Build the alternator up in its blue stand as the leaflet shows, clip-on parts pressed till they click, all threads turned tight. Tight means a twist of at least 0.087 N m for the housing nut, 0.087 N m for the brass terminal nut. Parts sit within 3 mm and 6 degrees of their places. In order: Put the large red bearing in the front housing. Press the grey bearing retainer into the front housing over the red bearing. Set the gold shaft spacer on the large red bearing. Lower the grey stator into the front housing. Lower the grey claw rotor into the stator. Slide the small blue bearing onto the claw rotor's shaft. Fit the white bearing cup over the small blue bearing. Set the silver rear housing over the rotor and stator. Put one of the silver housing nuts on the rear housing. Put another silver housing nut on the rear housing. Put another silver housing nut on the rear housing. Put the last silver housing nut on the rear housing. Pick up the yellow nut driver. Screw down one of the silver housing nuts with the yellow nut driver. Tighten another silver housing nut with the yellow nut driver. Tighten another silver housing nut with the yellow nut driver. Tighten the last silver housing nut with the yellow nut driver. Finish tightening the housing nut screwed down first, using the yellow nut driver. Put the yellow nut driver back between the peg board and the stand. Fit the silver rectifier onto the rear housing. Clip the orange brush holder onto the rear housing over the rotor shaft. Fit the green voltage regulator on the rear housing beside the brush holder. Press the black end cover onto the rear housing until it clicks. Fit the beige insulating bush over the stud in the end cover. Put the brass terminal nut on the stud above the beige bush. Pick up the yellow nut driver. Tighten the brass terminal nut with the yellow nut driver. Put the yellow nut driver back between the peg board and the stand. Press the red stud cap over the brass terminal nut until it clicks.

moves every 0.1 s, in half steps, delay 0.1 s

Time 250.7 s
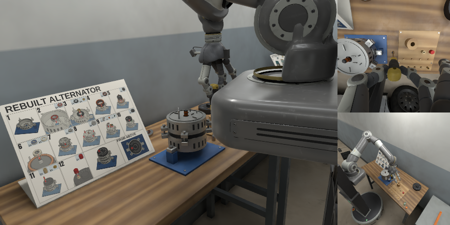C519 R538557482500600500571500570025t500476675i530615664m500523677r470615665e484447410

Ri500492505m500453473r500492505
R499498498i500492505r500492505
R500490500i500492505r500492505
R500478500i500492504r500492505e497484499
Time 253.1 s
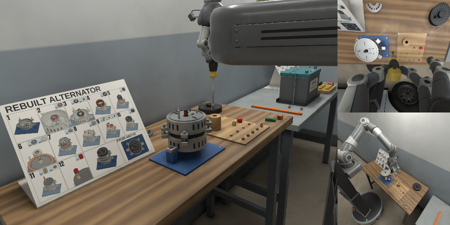C519 R538525482500600500571500570025t500476675i530595677m500524677r470598675e484415410

R500490500
R499480498500498500500
R497472499500490500500
R493470498500474500500
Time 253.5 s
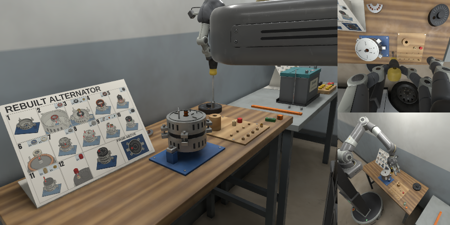C519 R538521482500600500570500571025t500476675i530595677m500524677r470598675e484414409

R489472497500456500500
R482480495500434500500
R477488493500416500500e533454479
R473494494500408500500
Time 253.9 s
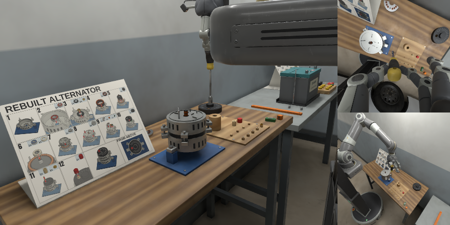C519 R535516481500600500535500594025t500476675i530595677m500524677r470598675e489405405

R471498495499404498500
R473498494499400498500
R472498492498400501500e546458491
R472498492498402501500e542466495
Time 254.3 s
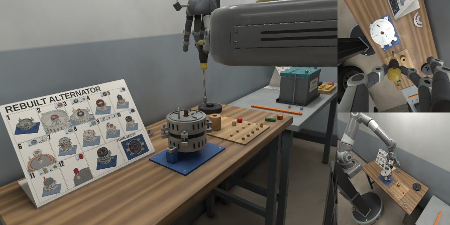C519 R529516479500600500460500592025t500476675i530595677m500524677r470598675e499394401

R471498495500400500500e542468495
R471498495501400502500e543472497
R472500492500400500500e540476500
R472500492500400500500e538478500
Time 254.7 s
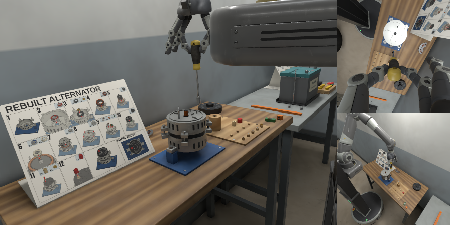C519 R522516478500600500407500537025t500476675i530594677m500524677r470598675e509387401

R472498492500402500500e534482502
R473498494500402500500e530486501
R473498494501402502500e528488503
R475500493501412502500
